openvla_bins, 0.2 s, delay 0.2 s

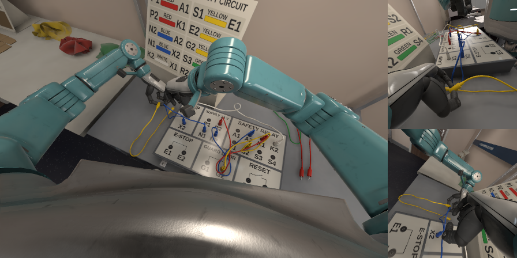R -49 -66 417, -10 51 85, -69 -65 31, 11, tips 18 28 106, 17 66 108, 6 43 74. L -155 -104 580, -12 80 59, -99 -9 -8, 1, tips 18 -35 106, 19 -57 108, 7 -44 63. Base. Camera 1354, 0 -44 -90

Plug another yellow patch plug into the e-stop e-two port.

118 125 125 126 123 122 30 128 128 128 128 128 128 128 128 128 125 132 117 109 117 110 0 128 128 128 128 128 128 128 128 128 128 128 128
